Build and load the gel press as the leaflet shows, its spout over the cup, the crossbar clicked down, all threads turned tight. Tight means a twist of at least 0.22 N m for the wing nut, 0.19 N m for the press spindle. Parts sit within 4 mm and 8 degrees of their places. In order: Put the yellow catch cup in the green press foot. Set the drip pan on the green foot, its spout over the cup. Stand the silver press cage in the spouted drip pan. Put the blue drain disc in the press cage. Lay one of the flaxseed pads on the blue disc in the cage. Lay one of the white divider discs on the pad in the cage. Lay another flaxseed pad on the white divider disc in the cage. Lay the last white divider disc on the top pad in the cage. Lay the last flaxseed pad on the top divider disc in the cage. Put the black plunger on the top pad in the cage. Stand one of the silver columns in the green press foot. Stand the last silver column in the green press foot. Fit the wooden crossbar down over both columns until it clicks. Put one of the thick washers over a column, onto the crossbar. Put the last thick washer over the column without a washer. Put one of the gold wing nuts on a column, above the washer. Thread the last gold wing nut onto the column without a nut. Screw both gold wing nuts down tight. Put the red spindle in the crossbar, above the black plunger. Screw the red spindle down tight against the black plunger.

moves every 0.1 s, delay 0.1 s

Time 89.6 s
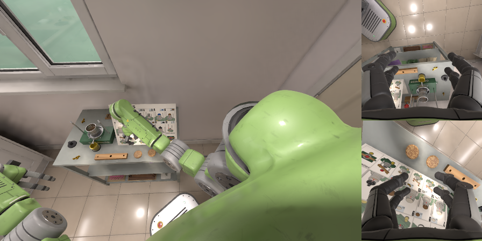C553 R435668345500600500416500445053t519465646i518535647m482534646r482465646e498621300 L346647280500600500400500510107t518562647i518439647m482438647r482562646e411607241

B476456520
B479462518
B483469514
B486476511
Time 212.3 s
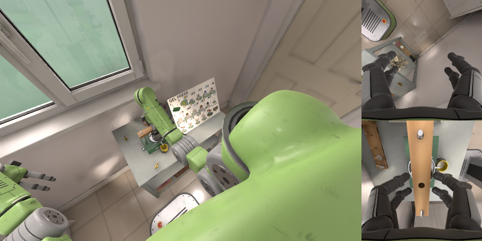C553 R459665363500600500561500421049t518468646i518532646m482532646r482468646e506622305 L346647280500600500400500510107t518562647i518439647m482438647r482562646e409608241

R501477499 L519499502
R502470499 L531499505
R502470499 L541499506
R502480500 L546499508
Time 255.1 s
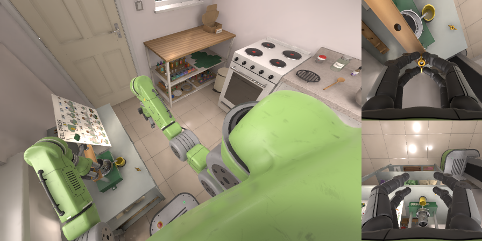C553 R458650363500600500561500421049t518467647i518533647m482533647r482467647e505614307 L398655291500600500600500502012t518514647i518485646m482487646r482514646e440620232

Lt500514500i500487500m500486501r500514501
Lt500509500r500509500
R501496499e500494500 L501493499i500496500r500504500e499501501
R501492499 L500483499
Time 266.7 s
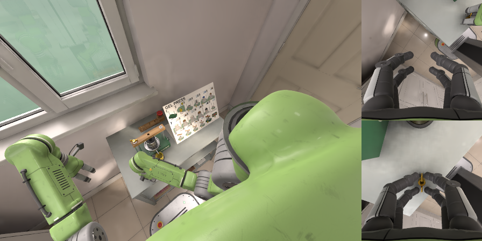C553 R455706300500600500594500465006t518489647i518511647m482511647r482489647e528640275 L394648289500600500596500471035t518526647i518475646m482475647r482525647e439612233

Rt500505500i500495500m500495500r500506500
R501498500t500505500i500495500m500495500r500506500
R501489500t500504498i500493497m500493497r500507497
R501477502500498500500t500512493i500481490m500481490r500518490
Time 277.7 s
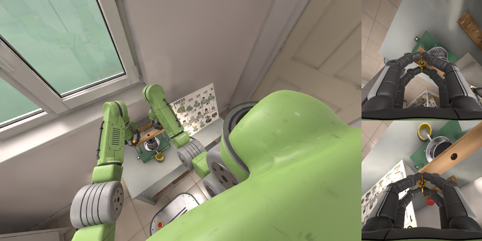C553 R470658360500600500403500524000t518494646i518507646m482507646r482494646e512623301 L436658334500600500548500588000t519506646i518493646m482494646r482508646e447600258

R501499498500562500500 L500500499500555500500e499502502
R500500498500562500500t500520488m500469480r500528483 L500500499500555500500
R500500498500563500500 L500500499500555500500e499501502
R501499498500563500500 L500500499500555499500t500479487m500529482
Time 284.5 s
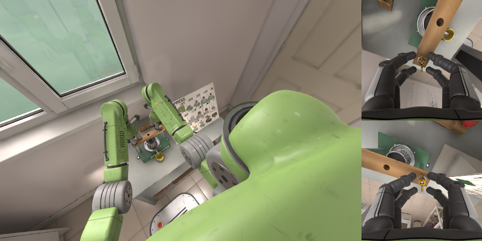C553 R470657359500600500554500584019t518483646i518518646m482516647r482484647e515604297 L435657335500600500585500447020t519518646i518482646m482482646r482517646e446620263

R500500498500505500500t500504500i500496500m500494500r500505500 L500500498500505500500t500496500i500504500m500504500r500495500
R500499498500507500500t500504500i500496500m500494500r500505500 L500499499500508500500t500496500i500504500m500504500r500495500
R500499498500515500500t500504500i500496500m500494500r500505500 L500499499500515500500t500496500i500504500m500504500r500495500
R500499499500525500500t500504500i500496500m500499499r500505500 L500499499500524500500t500496500i500504500m500504500r500495500
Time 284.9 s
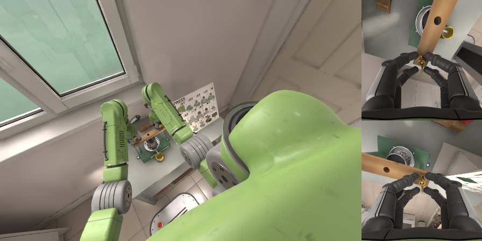C553 R470657359500600500564500576009t518489646i518513646m482511648r482490647e514605297 L435657335500600500577499436009t519512646i518487646m482487646r482512647e446619262

R500500498500539500500t500504500i500496500r500506500 L500500498500539500500t500496500i500505500m500504500r500500499
R500500498500552500500t500499500i500496500 L500499498500552500500t500496500i500505500m500505500r500500499
R500499499501559500500t500499500i500496500r500501499 L500500499500559500500t500496500i500500499m500505500
R501499499501560500500i500495500r500500499 L500500499500560500500t500496500i500500499m500505500
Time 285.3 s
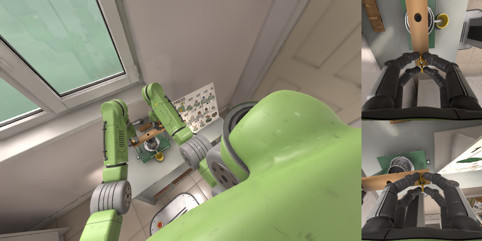C553 R470657359500600500595500530004t518489647i518509646m482512647r482494647e514609298 L435657334500600499531499405003t519508646i518489647m482491646r482512647e447617262

R501500499500560500500i500495500 L500499498500560500500t500497499i500507497m500505498r500494498
R500500499500561500500t500509496i500490495m500488495r500513494 L500499498500561500500t500490494i500521491m500515491r500481491
R500499499500561500500t500518491i500480488m500477488r500524487 L500500499500561500500t500483490i500532483m500525484r500470484
R500499498500560500500t500524487i500473481m500469482r500532480 L500499499500560499500t500481488i500533480m500528481r500470482
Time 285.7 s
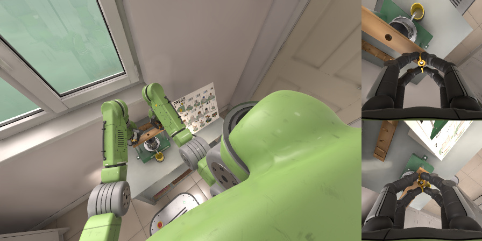C553 R470657359500600500585500448000t518489647i518505646m482511646r482495646e514614298 L435657334500600499449499414000t519505646i518490646m482495645r482510646e447614261

R501499498500560500500 L500499498500560500500i500531482r500471483
R501498498500561500500i500474483e498505503 L500499498501560500500m500527482
R501498498500561500500m500471483e499501502 L500498498501561500500m500527483e501494498
R501498498500560500500 L500498499500561500500e499489500
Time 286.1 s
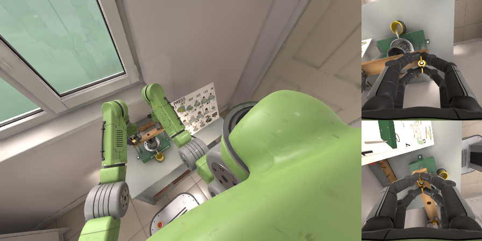C553 R470658359500600500516500401000t518490646i518504645m482509646r482495646e513617298 L436658334500600500402500482000t519505645i518491646m482495645r482509645e447611259

R501498498500560500500 L500498498500561500500
R501499498500561500500 L500498498500560500500
R501498497500561500500 L500498498501560500500
R501498497499560500500 L500498499501560500500
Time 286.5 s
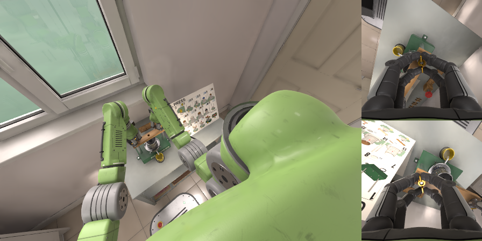C553 R470659359500600501436500423000t518490646i518504645m482510646r482496646e513622299 L436659334500600499422501563000t519505645i518491646m482495645r482509645e447608258

R501498497499560500500 L500498498500561500500
R501498497500561500500 L500498498500561500500
R501499497500561500500 L500499499500560500500
R501498497500560500500 L500498498501560500500
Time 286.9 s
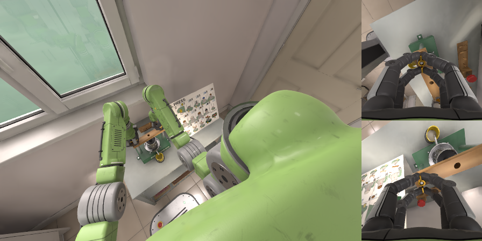C553 R470659359500600500400500498000t518491646i518505645m482510646r482496646e512624300 L436659334500600499497501600000t519505645i518491646m482495645r482509645e447604258

R500498497500560501500 L500498498501561500500
R500499497500560501500 L500499499500561500500
R500498497500560500500 L500498499500560500500
R500498497499561500500 L500498499500560499500
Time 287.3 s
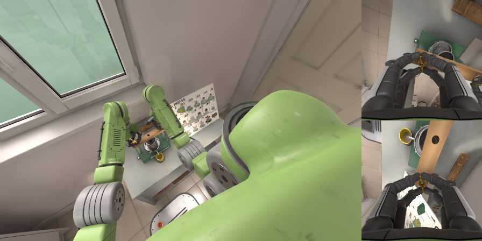C553 R470659359500600500432500574000t518491646i518505645m482510646r482496646e512624300 L436659334499600499573501568000t519505645i518491646m482495645r482509645e447601258

R500499497500561500500 L500499499500561499500e499499501
R500499498500560501500 L500498499500561500500
R500498498500560500500 L500498499500560500500e499500501
R501498499500556500500 L500499499500556500500
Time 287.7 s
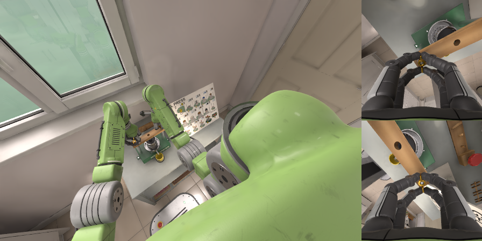C553 R470658359500600500512500599000t518491646i518505645m482510646r482496646e512623301 L436658334499600500599500489000t519505645i518491646m482495645r482509645e447599258

R502499499500536500500 L500499499500537499500
hold
L500498499500503500500
hold
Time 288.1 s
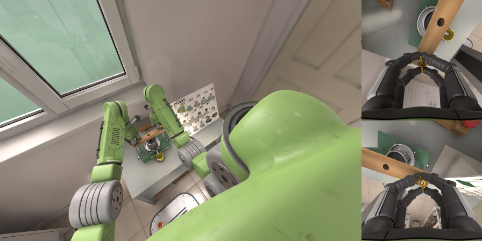C553 R470658359500600500552500585000t518491646i518505645m482510646r482496646e512623301 L436659335500600500586499448000t519505645i518491646m482495645r482509645e447598258

hold
R501498499t500515492i500479488m500477488r500523487 L500498499500498500500t500486492i500524487m500521488r500478488
R500498498t500505498i500492497m500492497r500508497 L500498499500497500500t500495498i500509497m500508497r500492497
R500498498500497500500t500499500i500501500m500501500r500499500 L500499499500497500500t500501500i500499500m500499500r500501500
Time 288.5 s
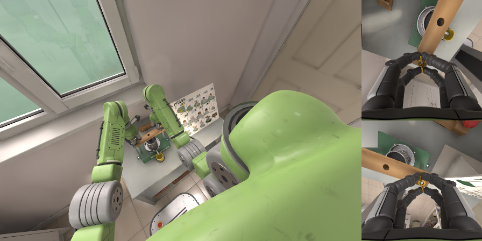C553 R470658359500600500552500586000t518491646i518505646m482510646r482496646e512623301 L436658334500600500586500449000t519506646i518491646m482495645r482509646e447598258

R500499498500496500500t500499500i500501500m500501500 L500499499500496500500r500501500
R500499498500494500500t500498499i500501499m500501499r500499499 L501499498500494500500t500501499i500498499m500499499r500501499
R500499499500491500500t500498499i500501499m500502499r500499499 L501499498500491500500t500501499i500498499m500499499r500502499
R500500499500485500500t500494500i500506499m500505499r500493499 L500500499500486500500t500505499i500494500m500494499r500506500
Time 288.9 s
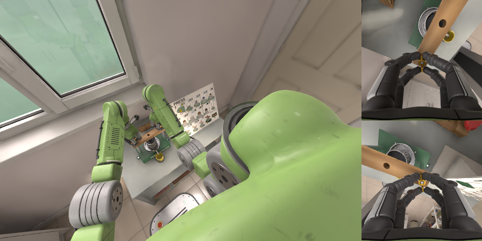C553 R470658359500600500546500589004t518489646i518509646m482512646r482493646e512623301 L435658334500600500589500455003t519509646i518490646m482492646r482511645e447599258

R500499499501479500500t500489501i500514500m500511501r500483500 L500500499500480500500t500513500i500489501m500486500r500512501
R500499498501472500500t500487501i500520500m500512501r500478499 L500499498500472500500t500519500i500487501m500481500r500514501
R501499498500466500500t500492501i500513501r500486501 L501499498500465500500t500513501m500487501r500509501
R500499498500457500500t500496500i500506500r500495500 L500500498500457500500t500505501i500494500m500494501
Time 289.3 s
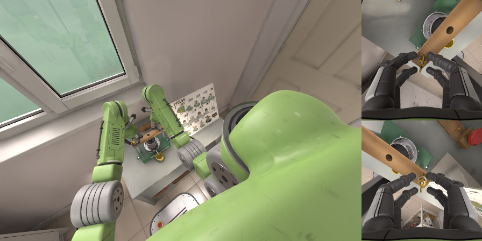C553 R470658359500600500515500599031t518477646i518523646m482522646r482476646e512622300 L435658334500600500599500486030t519524646i518479646m482477646r482523646e447601258

R500499499500450500500i500500501r500501501 L500499499500450500500m500500501
R500499499500445500500 L500499499500445501500r500501500
R500499499500442500500 L500499499500442501500
R500499499500441500500 L500500498500441500500
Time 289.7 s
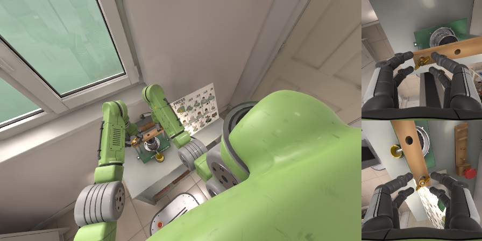C553 R470658359500600500438500578035t518475646i518526647m482525647r482475647e513619299 L436658335500600500578500563035t519526647i518475646m482475647r482525647e447605259

R500499499500441500500 L500500498500441500500
R500499499500441500500 L500500499500441500500
R500499498500440500500 L500499499500441500500
R500499498500440500500 L500499499500441500500
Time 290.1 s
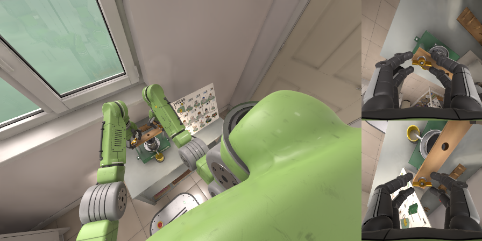C553 R470658359500600500401500516035t518475646i518526647m482525647r482475647e514615298 L435658335500600500516500599035t519526647i518475646m482475647r482525647e447609259

R501499498500441500500 L500499499500441501500
R500499499500441500500 L500499498500441501500
R500500499500440500500 L500499498500441500500
R500499499501440500500 L500499499500440500500
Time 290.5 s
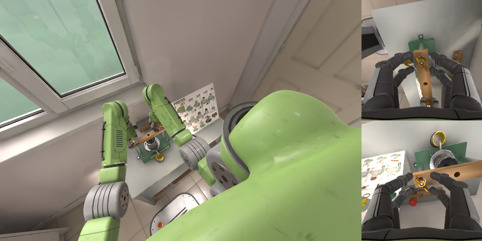C553 R470658359500600499430500429035t518475646i518526647m482525647r482475647e514611298 L435658334500600500429500571035t519526647i518475646m482475647r482525647e447613260

R500499499501441500500 L500500499500441500500
R500499498500441500500 L500500499500441500500
R500499498500440500500e499499501 L500499499500441500500e499504503
R500499499500440500500e499503501 L500499499500441500500e499499502
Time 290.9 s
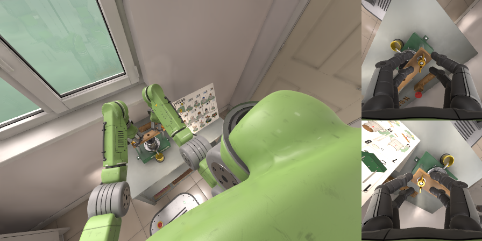C553 R470658359500600500496500400035t518475646i518526647m482525647r482475647e514608297 L435658335500600500400500505035t519526647i518475646m482475647r482525647e447616261

R500499499500441500500 L500499498500441500500
R500499499500441500500 L500499498500441500500
R501499499501440500500e500503500 L500500498500441501500e499504502
R500499499501440501500 L501499499500441500500
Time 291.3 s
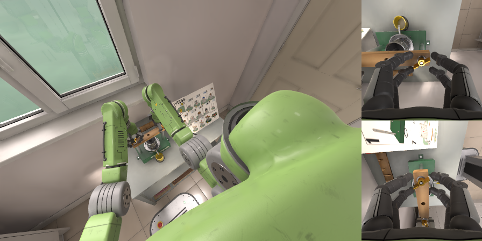C553 R470658359500600499572500430035t518475646i518526647m482525647r482475647e514608297 L435658334500600500429500429035t519526647i518475646m482475647r482525647e447617261

R500499498500441500500e499504501 L501500499500441500500e499502502
R500499499500441500500 L500498499501441500500
R500500499500440500500 L500500498500440500500
R500499499500440500500 L499499499500441500500e499503502
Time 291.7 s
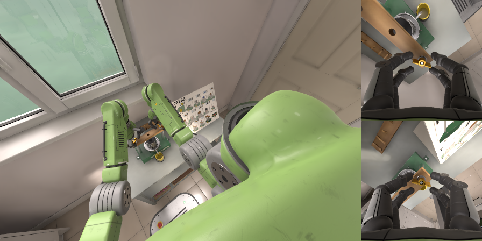C553 R470657359500600500600500508035t518475646i518526647m482525647r482475647e514606297 L436657334500600500506500400035t519526647i518475646m482475647r482525647e447618262

R500499498500440500500 L500499499500441500500
R500499498500441500500e499507501 L500499498500441501500e500501501
R501500498500445500500 L500500498500444501500
R500499499501464500500 L500499499500464500500
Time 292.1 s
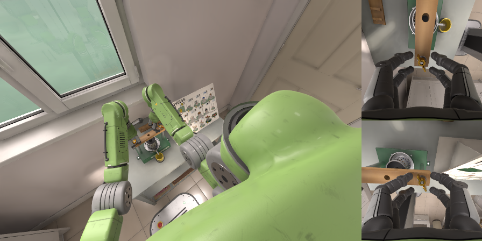C553 R470657359500600500561500579035t518475646i518526647m482525647r482475647e514606297 L435658334500600499578500438035t519526647i518475646m482475647r482525647e447620262

R500498499500485500500
hold
hold
R500499499501502500500t500502500i500497500m500497500r500503500 Lt500497500i500502500m500503500r500497500
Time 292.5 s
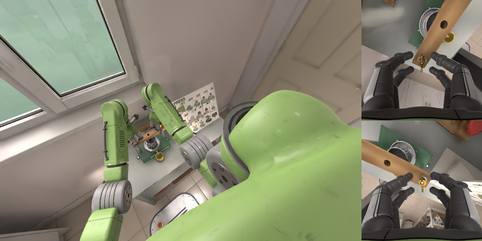C553 R470657359500600500542500591035t518475646i518526647m482525647r482475647e514605297 L435657335500600499590500456035t519526647i518475646m482475647r482525647e446620262

Rt500504500i500494500m500495500r500505500 L500499498501502500500t500495500i500505500m500505500r500495500
Rr500505500 L500499498501501500500t500495500m500505500r500495500
R500499498500499500500t500504500i500494500m500495500r500505500 L500499498500499500500t500495500i500505500m500505500r500495500
R500499498500500500500t500504500i500494500m500495500r500505500 L500499499500500500500t500495500i500505500m500505500r500495500
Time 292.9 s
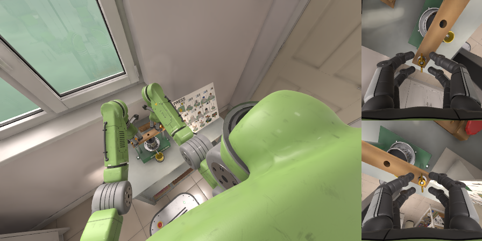C553 R470657359500600500543500590025t518479646i518520647m482521647r482480647e515605297 L435657334500600500589500455025t519520647i518479646m482480647r482520647e446620262

R500500499500502500500t500504500i500494500m500495500r500505500 L500499499500502500500t500495500i500505500m500505500r500495500
R501500499500503500500t500504501i500494500m500495500r500505500 L500500499500503500500t500495500i500505500m500506500r500495500
R501499499500503500500t500504501i500494500m500495500r500505500 L500500499500503500500t500495500i500505500m500506500r500495500
R500499498500504500500t500505500i500494500m500495500r500505500 L500499499500504500500t500495500i500505500m500506500r500495500
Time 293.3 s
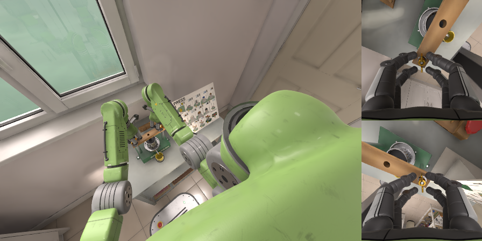C553 R470657359500600500545500589015t518483647i518514647m482515647r482485647e515606297 L435657334500600500588500453014t519515647i518484646m482485647r482515647e446620262

R500499499500507500500t500506500i500494500m500495500r500505500 L500499498500507500500t500495500i500505500m500506500r500495500
R500499499500515500500t500506500i500494500m500495500r500505500 L500499498500515500500t500495500i500505500m500506500r500495500
R500499499500525500500t500505500i500494500m500499500r500506500 L500500498500525500500t500495500i500505500m500506500r500495500
R500499498500539500500t500501500r500506500 L500499499500539500500t500495500i500500499r500499500
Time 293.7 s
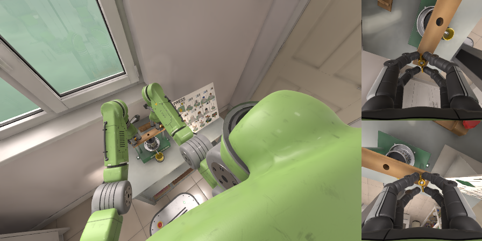C553 R470657359500600500559500581002t518489647i518507647m482511647r482491647e514607297 L435657334500600500580500439004t519508647i518489647m482492647r482511647e446619262

R500500498500552500500t500506497i500493496m500492497r500506497 L500499499500552500500t500498499i500505498m500505498r500494498
R500500499500559500500t500514493i500481489m500479490r500516491 L500500498500559500500t500491495i500517492m500516491r500482491
R500500499500560500500t500523488i500472482m500469482r500525483 L500500499500560500500t500484490i500529484m500526484r500470483
R500499499501560500500t500523487i500470480m500468481r500528482 L500499499500560500500t500481488i500532481m500529480r500468480
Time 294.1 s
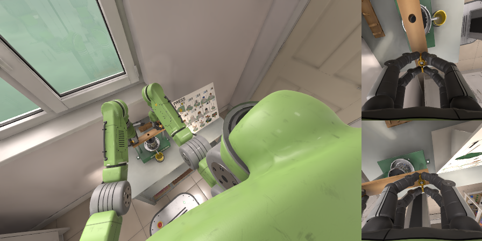C553 R470657359500600499598500521000t518490647i518505646m482510646r482495646e514611298 L435657334500600500519500402000t519506646i518490646m482495646r482510647e447616261

R500498499501561500500m500470482 L500499498500561500500i500530482
R501498499500561500500 L500498498500561499500
R501498499500561500500 L500498498500560500500
R501498499500560500500 L500498499500560500500
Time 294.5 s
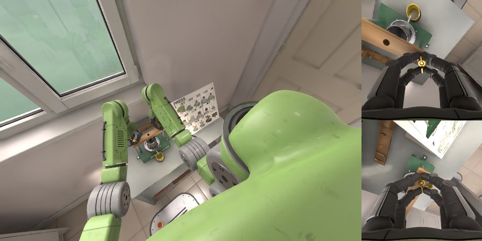C553 R470657359500600500573500432000t518491646i518505646m482509646r482495645e514616298 L436658334500600500430500428000t519505645i518491646m482495646r482509646e447613260

R501498498500560500500e498504503 L500498498500561500500
R501498498500561500500e499499502 L500498498500561500500e499492500
R501499498500561500500e499498501 L500498499500560500500e499498501
R502498498500561500500 L500498498501560500500
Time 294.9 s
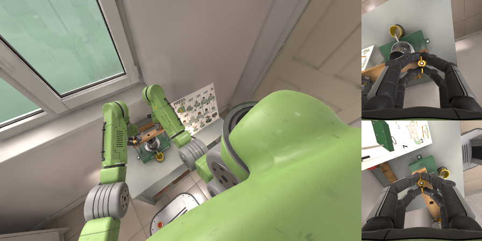C553 R470659359500600500496500400000t518491646i518505646m482509646r482495645e513618298 L436659334500600499400500506000t519505645i518491646m482495646r482509646e447612259

R502498498500560500500 L500498499500560500500
R501498497500560500500 L500498499500561500500
R501498497500561500500 L500498498500561500500
R501499497499561500500 L500498498501561500500
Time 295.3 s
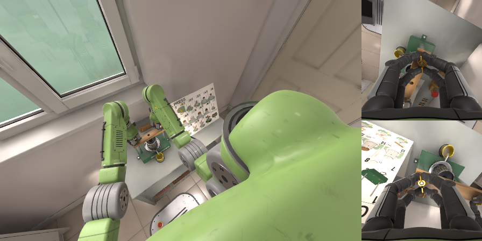C553 R470658359500600501430500429000t518491646i518505646m482509646r482495645e513622299 L436659334500600499431500572000t519505645i518491646m482495646r482509646e447609258

R501498497499561500500 L500498499500561500500
R501498497500560500500 L500498499500560500500
R501499497500560500500 L500498499500560500500
R501498496500560500500 L500498498501561500500
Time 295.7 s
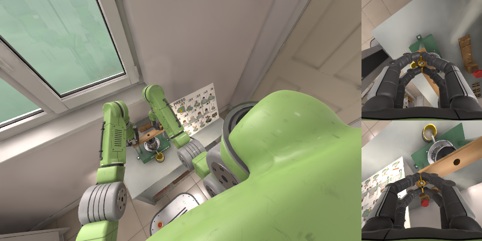C553 R470659359500600500400500507000t518491646i518505646m482509646r482495645e512624300 L436659334500600499509501600000t519505645i518491646m482495646r482509646e447605258

R501498496500560500500 L500498498501561500500
R500498497500560500500 L500498499500560500500
R500498497500561501500 L500498499500560500500e499485502
R500498497500561501500 L500498499500561499500e499491501
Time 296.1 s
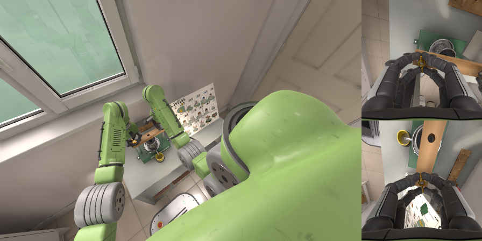C553 R470659359500600500440500580000t518492646i518505646m482509646r482495645e512624300 L436659334500600499581501558000t519505645i518491646m482495646r482509646e447601258

R500498497500560500500 L500498499500561499500
R500498497500560500500 L500498499500560500500e499499501
R500498497500557500500 L500498499501556500500
R500498498500537501500 L500498498500537500500
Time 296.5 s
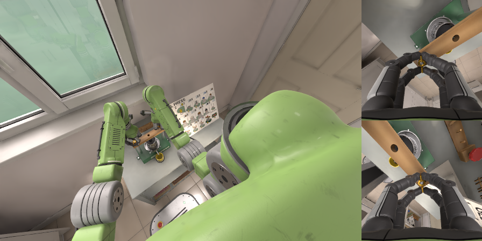C553 R470659359500600500530500595000t518492646i518505646m482509646r482495645e512624300 L436659334500600500595500468000t519505645i518491646m482495646r482509646e447600258

L500498499500515500500
R500498498500502500500 L500498499500503500500
hold
R499498498500500500500
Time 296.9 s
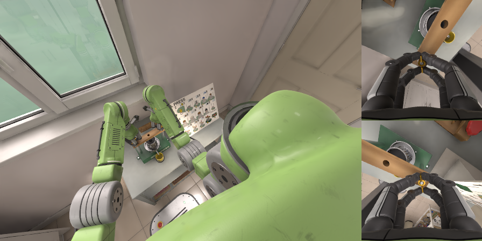C553 R470659359500600500542500591000t518491646i518505646m482509646r482495645e512624300 L436659334500600500590500455000t519505645i518491646m482495646r482509646e447599258

Re502492498
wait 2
R500498498500499500500t500517491i500476486m500477487r500521488 L500498499500498500500t500486492i500523487m500522487r500476487
R500498498500498500500t500506498i500491497m500492497r500507497 L500498499500497500500t500495498i500508497m500508497r500491497
R500498498500497500500t500499500i500501500m500501500r500499500 L500498499500497500500t500501500i500499500m500499500r500501500
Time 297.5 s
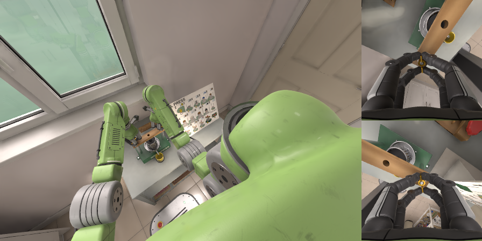C553 R470659359500600500541500591000t518491646i518506647m482509646r482494646e512624301 L435659334500600500590500457000t519506645i518492646m482494646r482509646e447599258

R500499498500496500500t500499500m500501500r500499500 L500498498500496500500m500499500r500501500
R500499498500494500500t500498499i500501499m500501499r500499499 L500499498500494500500t500501499i500498499m500499499r500502499
R500499498500491500500t500498499i500501499m500502499r500499499 L500500499500491500500t500501499i500498499m500499499r500502499
R500499498500485500500t500494500i500506499m500506500r500493500 L500500499500485500500t500505499i500494500m500494499r500505500
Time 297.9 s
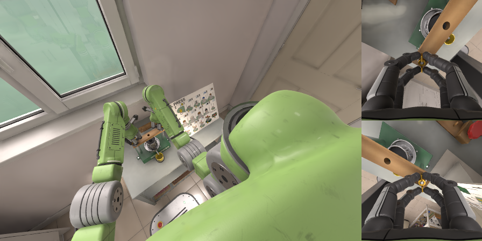C553 R470659359500600500533500594005t518489646i518510647m482511646r482492646e512624300 L435659334500600500593500464004t519509646i518489645m482491646r482511646e447599258

R500499499500480500500t500489501i500514499m500511501r500485500 L500499498500479500500t500513500i500488501m500486500r500511501
R500499499500473500500t500487501i500519499m500513501r500481501 L500499498500472500500t500518500i500486501m500480499r500513500
R500499499500466500500i500514500r500488501 L500500498500466500500t500513501i500490501m500487501
R500499498500457500500i500506501 L500499499501458500500t500505500m500494500r500506500
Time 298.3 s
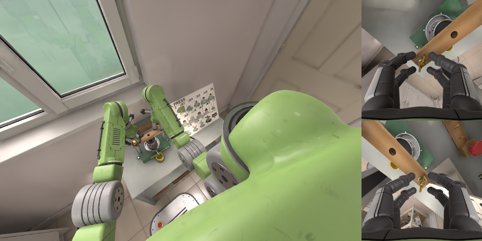C553 R470659359500600500489500599036t518475647i518527646m482524647r482475647e512622300 L435659335500600500600500509035t519527646i518476647m482474646r482524646e447601258

R500499499500450500500i500500501 L501499498501450500500t500499501m500500501
R500500499500445500500i500498500 L500499498500445500500
R500499499500442500500 L500500498500442500500
R501499498500441500500 L500499499500441500500
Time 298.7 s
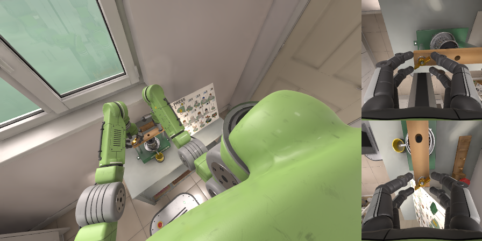C553 R470659359500600500429500570035t518475647i518526647m482525647r482474647e513619300 L435659334500600500572500569034t519525647i518475647m482474647r482525646e447605258

R500499498500440500500 L500500499500441500500
R500499499500440500500 L500499499500441500500
R500499499500440500500 L500500499500441500500
R500499499500441501500 L500499499500441500500
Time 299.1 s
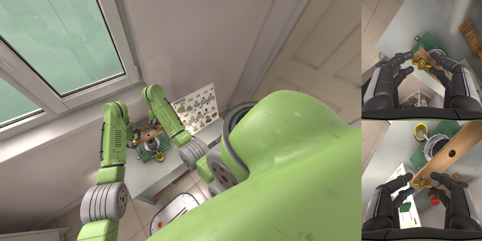C553 R470659359500600500400500492035t518475647i518526646m482526647r482474647e513615299 L435659334500600500496500600034t519525647i518475647m482474647r482525646e447610259

R500499498500441500500 L500499499500441501500
R500499499501441500500 L500499498500440500500
R500499499501441500500 L501499498500441500500
R501499499500441500500 L500499499500441500500
